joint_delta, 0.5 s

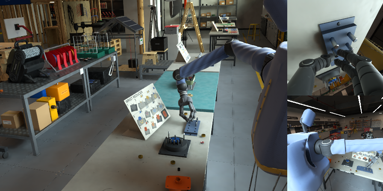R joints 100 71 -130 81 -75 46 -74, 558 -622 51, -30 57 -76, -91 7 41, 1, tips 0 -12 177, 15 15 179, -15 8 177. Torso joints 775. Base. Camera 282 1134 871, 31 -89 -33, -95 -31 -5

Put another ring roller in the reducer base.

R548506476515478504501499t500504498i500492497m500499500 T496 B500500500
